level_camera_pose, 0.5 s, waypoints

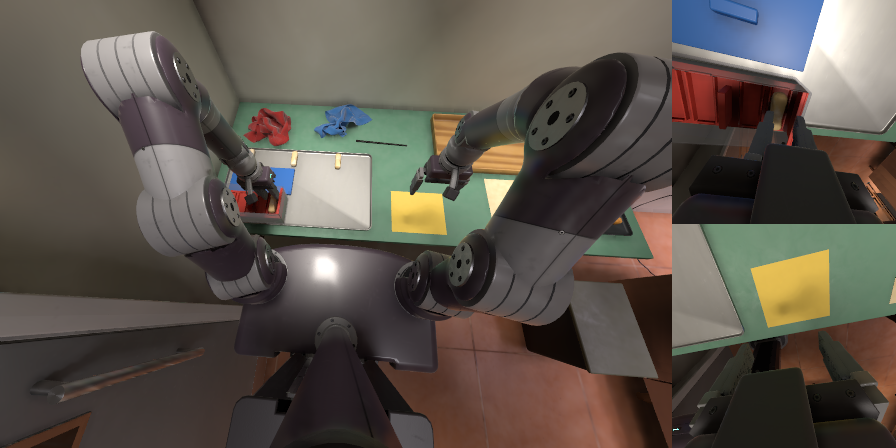R 271 558 320, 0 100 0, 100 0 -8, 94. L -218 660 362, 15 99 0, 99 -15 -3, 30. Base. Camera 777, 0 93 36, 100 0 0
R568640330500600500600500492094 L446665340515599500599485497030 B500500500

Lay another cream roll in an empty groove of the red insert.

L481662373506600501600494495044
